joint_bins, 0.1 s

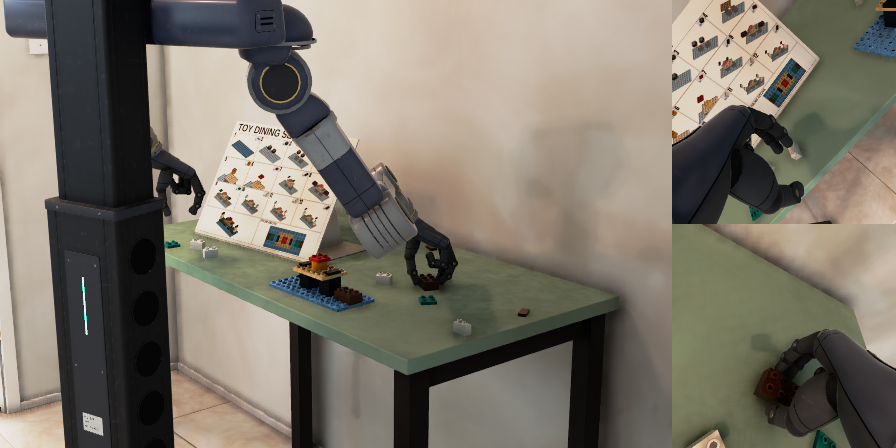R joints 50 35 -84 84 -1 -79 78, 521 -255 780, 0 0 -100, 74 -68 0, 35, tips 15 23 124, 23 73 125, 6 73 125, -10 41 66, -21 39 59. L joints 36 7 0 113 36 -103 -57, 382 289 886, 0 0 -100, -82 57 0, 41, tips 15 -18 124, 24 -75 126, 7 -75 126, -10 -40 66, -21 -39 60. Torso joints 607. Base. Camera -1294 -1235 1413, 81 54 -24, 55 -83 -1

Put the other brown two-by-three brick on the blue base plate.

128 128 128 128 128 128 128 93 128 126 129 128 128 128 128 128 128 128 128 128 128 128 128 128 128 128 128 128 128 128 111 128 128 128 128 128 128 128 128 128 128 128 128 128 128 128 128 128 128 128
